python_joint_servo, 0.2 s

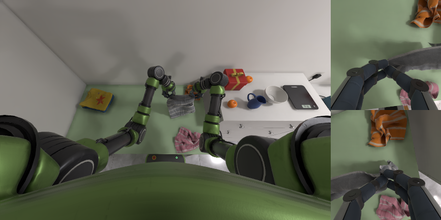R joints 9 11 110 44 -107 107, 538 -217 1000, 12 1 -99, -18 -98 -3, 0, tips 0 -7 146, 12 5 147, -12 6 147. L joints -20 21 96 42 -103 110, 541 -23 1000, 5 -3 -100, -23 -97 2, 0, tips 0 7 145, 12 -4 147, -12 -5 147. Torso joints 699. Base. Head 0 64. Camera 96 -1 1683, 43 0 -90, 0 -100 0
right.servo_j([0.157, 0.188, 1.916, 0.760, -1.860, 1.875])
right.gripper.move(0.000)
right.move_thumb(0.000, -0.007, 0.146)
right.move_index(0.012, 0.005, 0.147)
right.move_middle(-0.012, 0.006, 0.147)
left.servo_j([-0.347, 0.361, 1.671, 0.728, -1.796, 1.925])
left.gripper.move(0.000)
left.move_thumb(0.000, 0.007, 0.145)
left.move_index(0.012, -0.004, 0.147)
left.move_middle(-0.012, -0.005, 0.147)
torso.move(0.699)
base.move(0.000, 0.000, 0.000)
head.move(0.002, 1.121)

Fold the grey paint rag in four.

right.servo_j([0.134, 0.200, 1.995, 0.783, -1.880, 1.916])
right.move_thumb(0.000, 0.010, 0.137)
right.move_index(0.012, -0.009, 0.140)
right.move_middle(-0.012, -0.008, 0.141)
left.servo_j([-0.309, 0.359, 1.774, 0.739, -1.848, 1.980])
left.move_thumb(0.000, -0.009, 0.137)
left.move_index(0.012, 0.007, 0.141)
left.move_middle(-0.012, 0.007, 0.141)
